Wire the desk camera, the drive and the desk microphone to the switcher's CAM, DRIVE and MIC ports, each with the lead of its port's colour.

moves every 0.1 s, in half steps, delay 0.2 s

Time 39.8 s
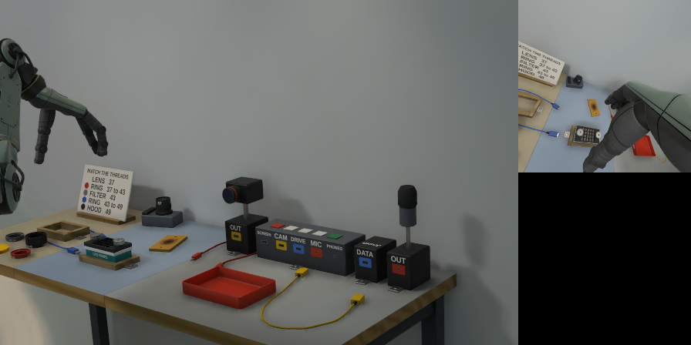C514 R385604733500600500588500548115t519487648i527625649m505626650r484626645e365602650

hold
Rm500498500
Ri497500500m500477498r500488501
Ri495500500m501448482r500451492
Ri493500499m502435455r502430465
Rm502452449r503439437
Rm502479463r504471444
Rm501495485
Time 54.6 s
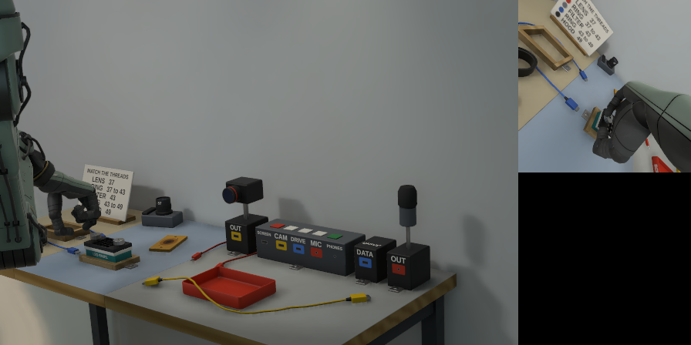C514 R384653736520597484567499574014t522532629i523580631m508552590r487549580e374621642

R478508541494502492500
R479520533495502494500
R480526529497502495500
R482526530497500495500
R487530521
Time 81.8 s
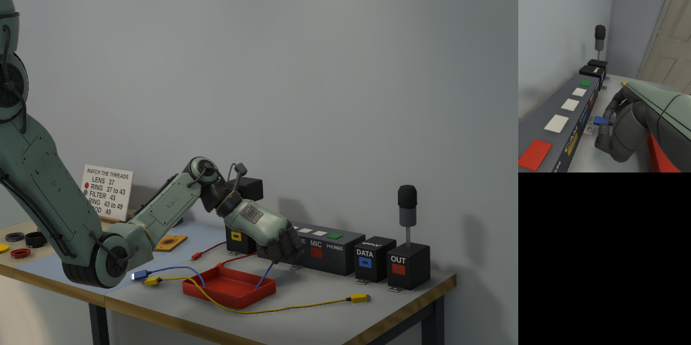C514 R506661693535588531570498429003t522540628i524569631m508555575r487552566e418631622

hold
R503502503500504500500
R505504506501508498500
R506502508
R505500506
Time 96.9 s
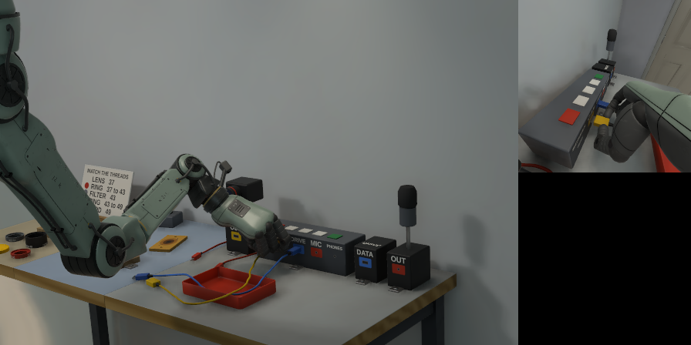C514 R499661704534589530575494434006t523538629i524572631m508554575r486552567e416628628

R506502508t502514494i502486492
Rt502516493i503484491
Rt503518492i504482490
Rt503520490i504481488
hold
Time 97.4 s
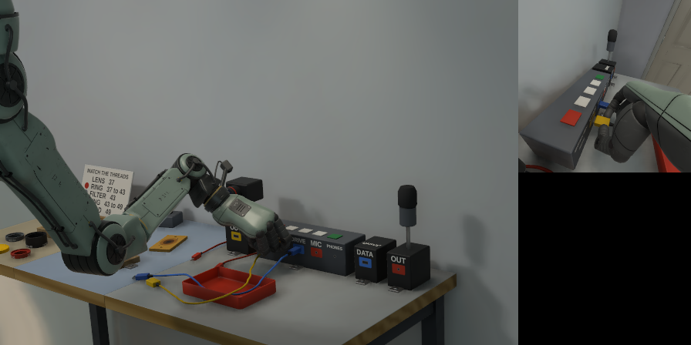C514 R499660704534589530574494433006t522538628i524572631m508554576r486552567e417628629

hold
hold
hold
hold
hold
R505502506
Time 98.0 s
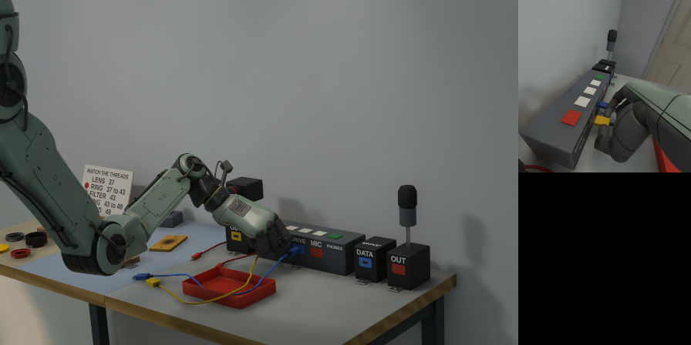C514 R499660704534589530574494433006t522538628i525572631m508554576r486552567e417628629

R506502508
R507502511498498499500
R509502511
R509502511
R508502513498500499500
R510504516
R512504516499498497500
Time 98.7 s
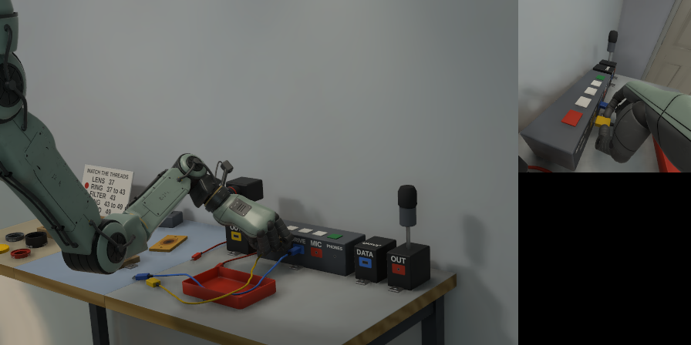C514 R500660705535589529574493433006t521539628i525572631m508554576r486552567e417627630

Rt506519491i503480488
R507502511
R508502513498500499500
R510504514
hold
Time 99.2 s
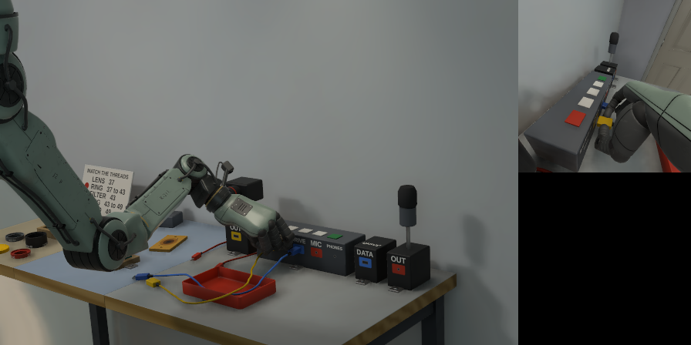C514 R501661706536589528574491434006t523538628i525572630m508554576r486552567e418626631

R507502511t502520490i503481489
hold
hold
R505502506t501510496i501490495
R503502499t501500500i500499500
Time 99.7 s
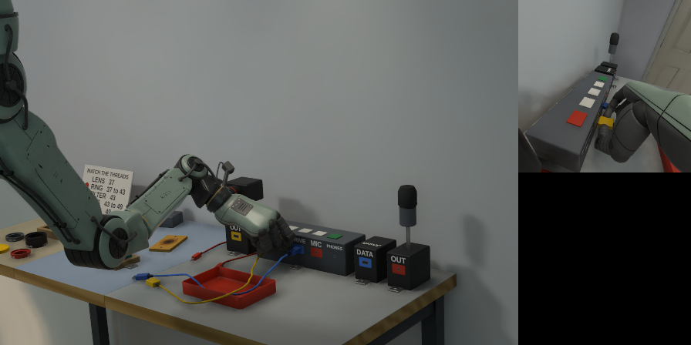C514 R501661706536589528574491433006t522538628i525572630m508554576r486552567e418626632

R503502499500500500500t500499500i500501500
hold
R501504498t500499500i500502500
R497504495t500498500
R491506489i500502500
R485510481
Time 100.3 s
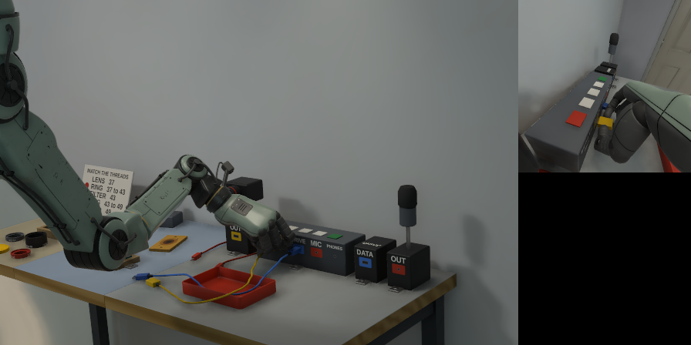C514 R501661706536589528574490434008t522537628i525573630m508554576r486552567e417627631

R483510476
R484510478i500503501
R491506489500498500500i500501501
Rt500501500i499501500m500499506r500498505
Rm500498509r500498506
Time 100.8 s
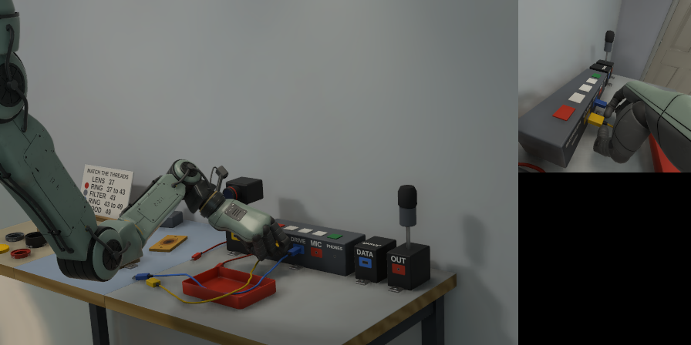C514 R497662701536589528574490434011t522535628i525575631m508554576r486552567e414631626

Ri499498499m500499513r500497512
Rt500504500i500495500r500498509
Rt500505500
Ri501495500
Ri501495500
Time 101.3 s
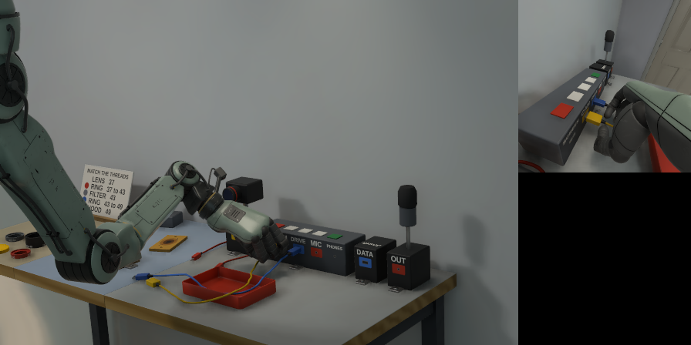C514 R497662701536589528575490434006t522537628i524573630m508553589r487549579e414631626

Ri501495500
Rt500502500i500495500
Rt500503500i500495500
Rt500504500
Rt500499500i501496499
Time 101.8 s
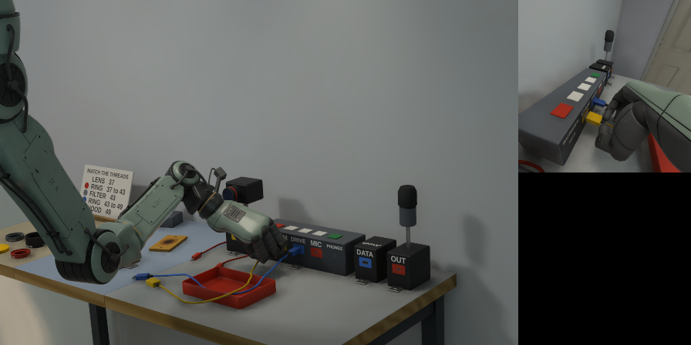C514 R497662701536589528575490434000t522541629i525566631m508553590r487549580e414631626

Rt500503499
Rt501507497i502493496m500499497r500500497
Rt501511495i502490494m500499496r500500496
Rt501511495
Ri501490494m500500496r500500497
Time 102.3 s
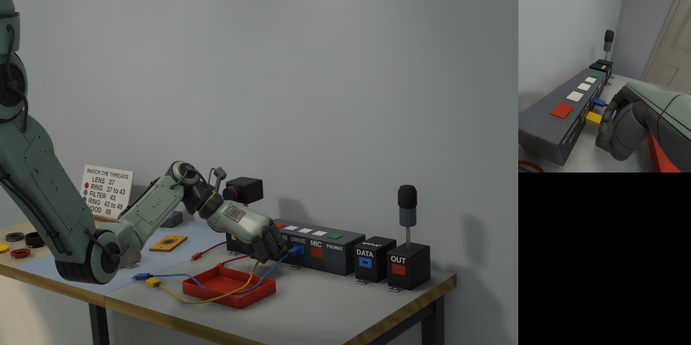C514 R497663701536589528575490434000t523543629i526564631m508552588r487549578e414631626

Rm500500496r500500497
Rm500500496r500500497
Rt501508496i502491495m500500496r500500497
R501500503t501509496i502490495m500500496r500501497
Rt501506497i501493496m500500496r500501497
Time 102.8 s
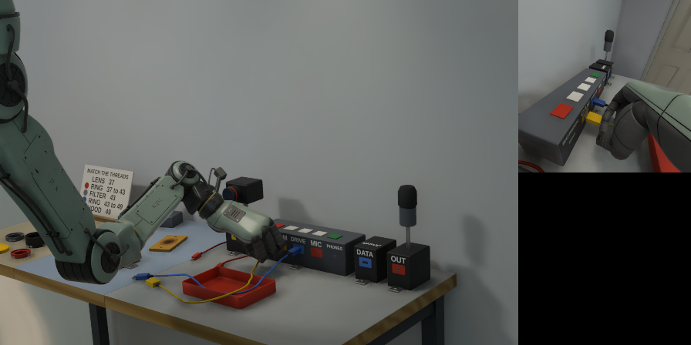C514 R497662701536589528575490434000t522544628i525563631m508552582r487549574e414631626

Rt501507497i501492496m500500497r500501497
Rt501509496i502491495m500501498r500501497
Rt501510495i502490494m500501498
Rt502512494i503488493m500502499r500502499
R503498503t502515492i503485491
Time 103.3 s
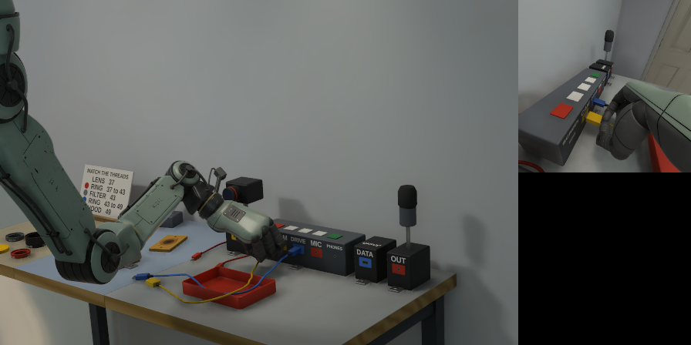C514 R497662701536589528575490434000t522544628i525563631m508553577r487550568e414631626

R505496506
R506496508t502516492
R507498511500500500500i503484490r500500499
R508498513
R510498516
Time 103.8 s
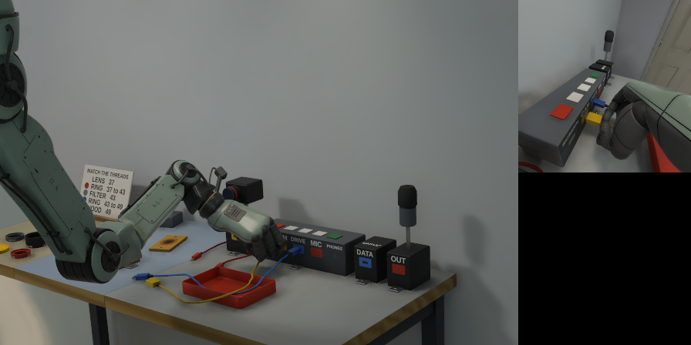C514 R497662701536589527574490434000t522546628i525563631m508554576r487552568e415630626

R509496518
R510496520
R510496522
R510498520
hold
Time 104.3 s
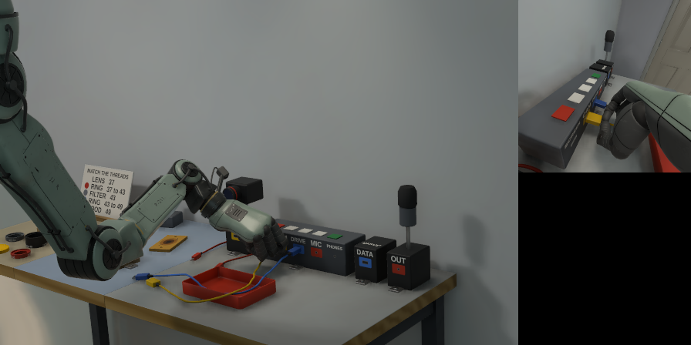C514 R498662701536589527574490433000t522546628i526564631m508554576r487552567e415629627

hold
R510496522t503518489i504481487
R511496525t503519489i504480487
R511496525
R513496525
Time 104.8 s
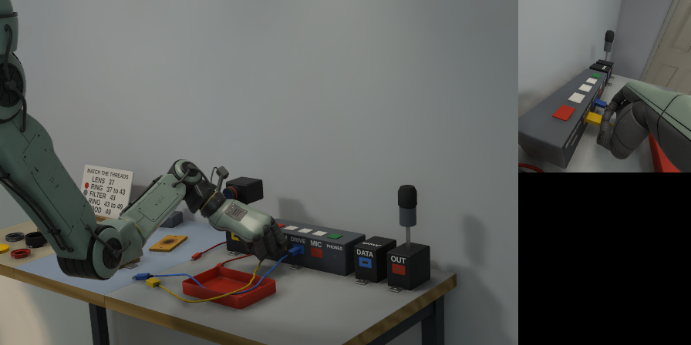C514 R498662702536589527574490433000t522546628i525564631m508554576r487552567e415629628

hold
hold
R507500511
R502502501500500500500
R501504498
hold
